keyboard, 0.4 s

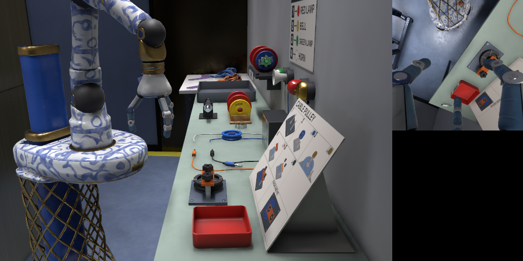R -118 272 1006, -1 100 0, 100 1 1, 111, tips 0 -65 147, 54 32 147, -55 32 147. Base. Camera 1345, -1 27 96, 100 3 0

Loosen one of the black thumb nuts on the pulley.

> d30 f20 s2 e49 x27 thumb 0 9 0 index -11 -7 0 middle 11 -7 0
